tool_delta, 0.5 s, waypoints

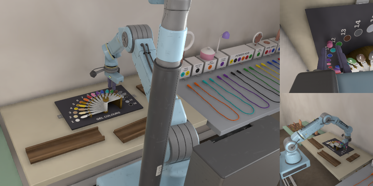R -78 832 1287, 0 100 0, 65 0 -76, 22. Base. Camera 1679, 5 56 83, 100 -8 0

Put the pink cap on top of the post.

R500500522 B500500500
